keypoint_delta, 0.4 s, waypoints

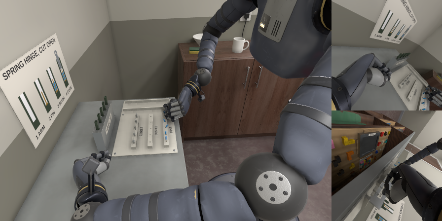R -28 473 645, -95 29 -9, 16 21 -96, 0, tips 18 39 106, 19 53 108, 6 44 68, -10 41 60, -22 40 55. L -185 432 396, 31 34 89, 94 0 -33, 0, tips 14 -39 123, 22 -48 125, 4 -49 125, -12 -51 122, -28 -53 110. Base. Camera 499, -2 58 81, 100 3 0

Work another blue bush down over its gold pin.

R500500500500500500500500500t501503499i501497499m500500500r500500500l501500500 L501500500499500501499500501t501497500i501498500m500500499r500500500l500500500 B500500500
